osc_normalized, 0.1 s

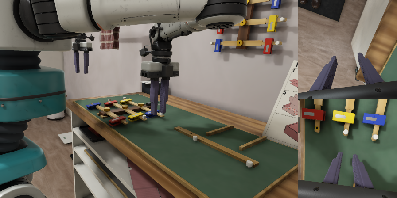R 379 -262 76, 0 1 -100, 97 -26 0, 27. L 523 412 140, 0 -1 -100, 24 -97 1, 54. Base. Camera -180 -663 279, 76 61 -23, 63 -78 4

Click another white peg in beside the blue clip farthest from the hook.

[-0.013, -0.181, -0.013, 0.000, 0.000, 0.000, 0.58, 0.000, 0.000, 0.000, 0.000, 0.000, 0.000, 0.15, 0.000, 0.000, 0.000]
